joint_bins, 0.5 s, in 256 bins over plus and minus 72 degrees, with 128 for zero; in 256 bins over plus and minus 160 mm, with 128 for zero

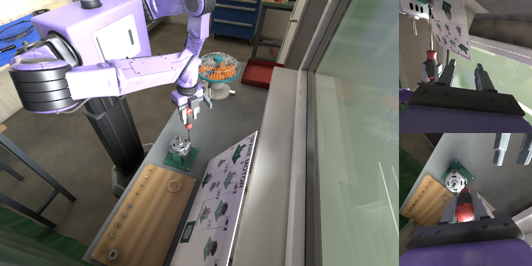R joints 111 29 68 107 -49 -88 126, 446 -62 227, 0 0 -100, 47 89 0, 33. L joints 112 -6 8 128 -70 122 -54, 444 68 174, 80 -60 -6, 60 80 -1, 46. Torso joints 827. Base. Camera 721 -513 755, -29 58 -76, 89 46 1

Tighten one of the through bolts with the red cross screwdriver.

113 131 145 127 124 112 37 1 128 128 128 128 128 128 128 125 128 128 128 128
